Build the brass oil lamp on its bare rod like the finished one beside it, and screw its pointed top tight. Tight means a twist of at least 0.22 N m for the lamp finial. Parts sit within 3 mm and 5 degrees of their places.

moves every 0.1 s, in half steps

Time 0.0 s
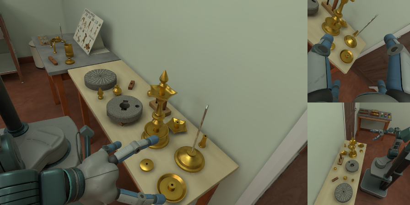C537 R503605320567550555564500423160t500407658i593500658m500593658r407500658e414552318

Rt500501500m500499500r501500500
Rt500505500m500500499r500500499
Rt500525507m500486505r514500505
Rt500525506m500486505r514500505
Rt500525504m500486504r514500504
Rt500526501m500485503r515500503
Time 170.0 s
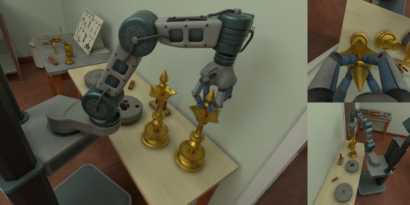C537 R560594380500600500499500600024t500480657i522500657m500523657r479500657e500538374

R501500504500610500500
R504500504500610500500e498500490
R504500504500610500500
R503500503500610500500
R504500504500612500500
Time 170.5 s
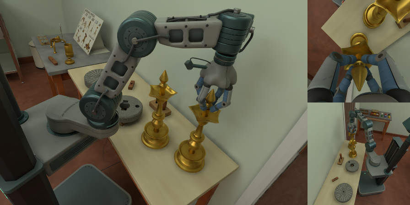C537 R560594380499600500583501555024t500480657i522500657m500523657r479500657e499538372

R504500504500612497500
R504500501500610497500
R504500501501610499500
R506500503500610500500
R504500501500610500500
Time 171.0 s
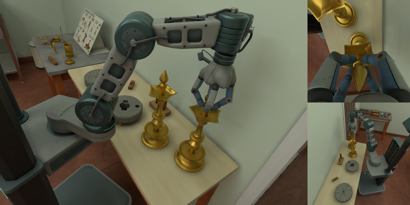C537 R560594380499600500591501459024t500479657i522500657m500522657r479500657e497538369

R504500501501610499500
R506500500500610497500
R504500499499612499500
R506500500500612500500
R506500500501610499500
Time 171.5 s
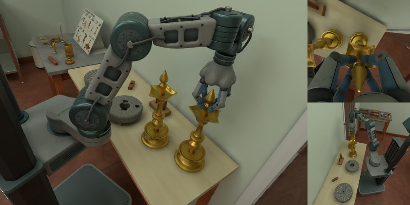C537 R560594381499600500515500401024t500480657i521500657m500523657r479500657e494538367

R504500499500610497500
R504500499499610499500
R503500500500610500500
R503500500500610500500
R503500500500610500500
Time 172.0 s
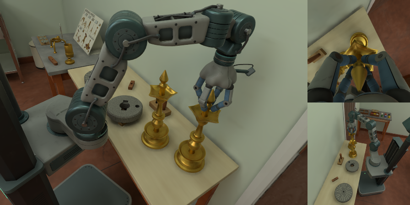C537 R560594380500600500425500433024t500480657i522500657m500523657r479500657e491537367

R503500500499610499500e497504509
R503500500500610500500
R501500501500610500500
R501500501500612500500r520501489
R500500503499598499500
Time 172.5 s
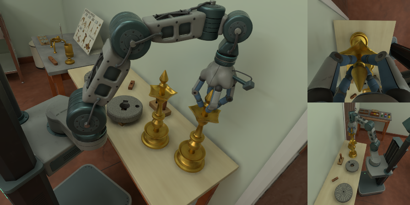C537 R560594380499600501404499527024t500480657i522500657m500523657r479500657e493539372

R500500503497556500500
R500500503497518500500
R500500503
hold
R500500503t500510495i483501491m500482491r517501491
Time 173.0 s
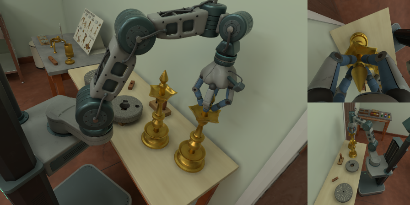C537 R560594380500600500414500551024t500480657i522500657m500523657r479500657e495538377

Rt500504498i492500496m500492496r508500496
Rt500499500i501500500m500501500r499500500
Rt500498500i503500500m500503500r497500500
Rt500496500i504500500m500504500r496500500
Rt500493500i506500500m500506500r493500500
Rt500492500i506500500m500504500
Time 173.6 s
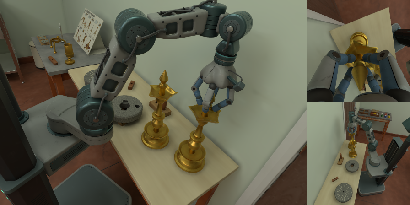C537 R560594381500600500413500550036t500474657i528500657m500529657r473500657e495538377

Rt500495500i503500500m500502500r496500500
hold
R500500500500468500500e501500501
R501500499500426500500e503500503
R501500499500398500500
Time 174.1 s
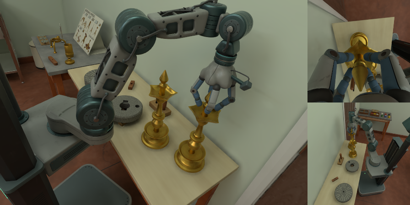C537 R561594380500600500402500518040t500470657i530500657m500530657r471500657e495538377

R499500499500392500500
R497498500501390499500
R499498501501390499500
R501498501500392500500
R500498500501392501500
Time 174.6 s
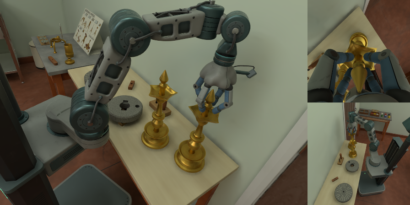C537 R560595381500600499431499427040t500470657i530500657m500530657r471500657e492538373

R501496501501392501500
R500496497503392500500
R501496499501392499500
R501498499501390499500
R501496499500390500500e505514477
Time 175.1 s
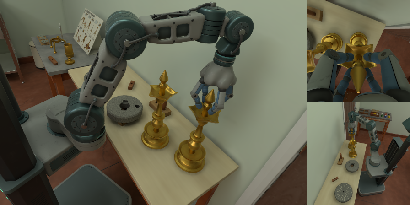C537 R560595381500600500524500403040t500470657i530500657m500530657r471500657e490538368

R501496501500392500500e508522477
R500498497500392500500e505518486
R500502500501392501500e501510499
R500502503501392501500
R499500501500390500500e500506497
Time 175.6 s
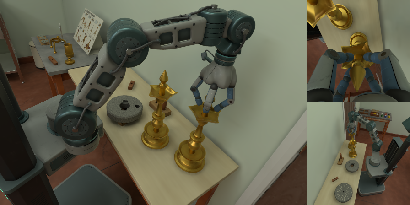C537 R560594381500600500594500466040t500470657i530500657m500530657r471500657e491541365

R500500500500390500500e501510496
R500500500501390501500e503510500
R500500500501390501500
R500500500500390500500e500504497
R500500500500390500500e499508496
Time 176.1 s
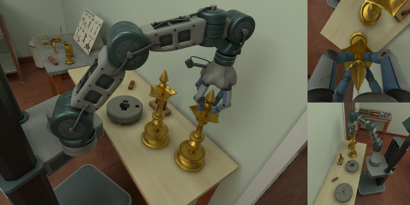C537 R560594380500600500580500560040t500470657i530500657m500530657r471500657e492543365

R500500500500390500500
R500500500500390500500e500506497
R501498501500390500500
R500500500500390500500e504508499
R500500500500392500500
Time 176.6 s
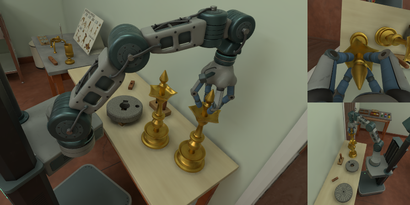C537 R560595380500600500493500600040t500470657i530500657m500530657r471500657e492545364

R499500499500392500500e500508497
R499498501501390501500
R499500501501390501500
R501500501501390499500e503508500
R500500500501390499500
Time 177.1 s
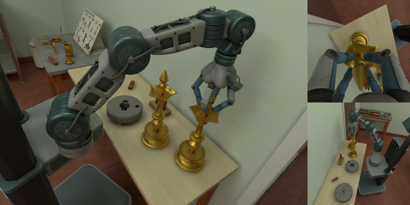C537 R560594381500600500413500548040t500470657i530500657m500530657r471500657e492546364

R499500499500392500500
R500500500500416500500
R500500500500452500500
R500500500500476500500
R500500500500484500500
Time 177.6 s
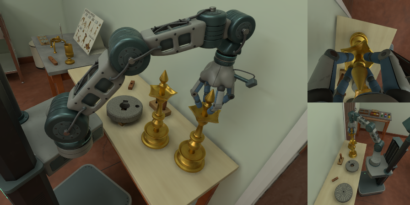C537 R560594380499600500400499496040t500470657i530500657m500530657r471500657e493546364

R506498497500484500500e497482503
R506496494499484499500e492452509
R499500501500484500500e483442520
R493502507500484500500
R494500506500484500500
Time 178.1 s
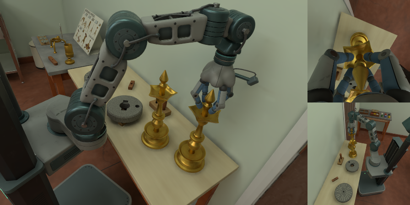C537 R560594381500600500402500481040t500470657i530500657m500530657r471500657e490538367

R499500496500484500500
R500502497500484500500
R500500503500484500500
R500500500500484500500
R501500499500488500500
